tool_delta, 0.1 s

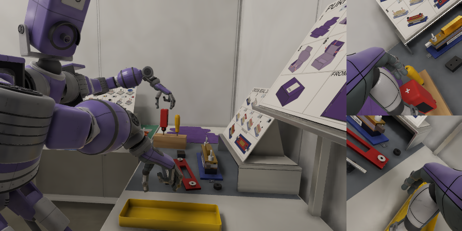R -32 313 586, -1 100 4, 98 0 21, 70, tips 15 4 124, 24 89 125, 6 89 126, -10 40 66. L -49 142 1208, 0 100 -1, -99 0 13, 64, tips 15 -7 125, 24 -87 126, 6 -87 126, -10 -40 66. Base. Camera 382, 0 16 99, 100 -2 0

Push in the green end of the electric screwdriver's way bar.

R500500500500500500501t500500500i500500500m500500500r500500500 L500501473500506489515t500507500i500493500m500493500r500500500 B500500500
